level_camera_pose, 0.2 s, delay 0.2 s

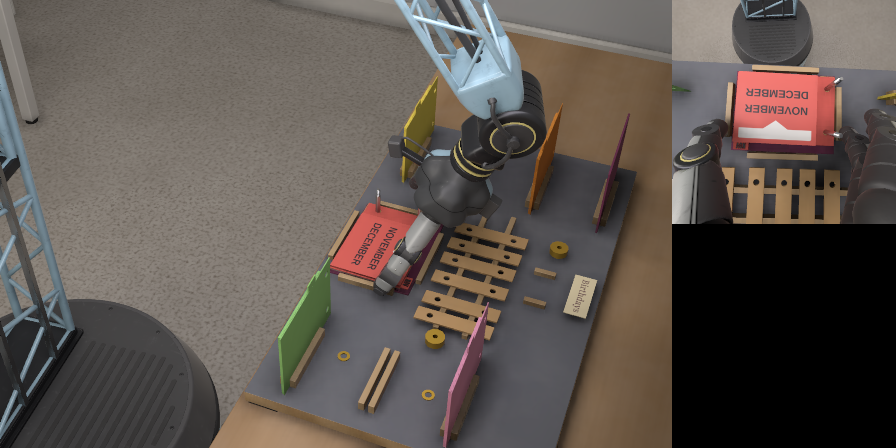R 93 953 1018, -40 90 17, 39 0 92, 152, tips 0 -89 176, 30 109 169, 0 88 178, -30 109 169. Camera 1002, -1 67 74, 100 1 0
R523738504460590517539500592152t500500500i500500500m500500500r500500500

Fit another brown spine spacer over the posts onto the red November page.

R526727503461591517543501590152i500510493m500499500r500510493
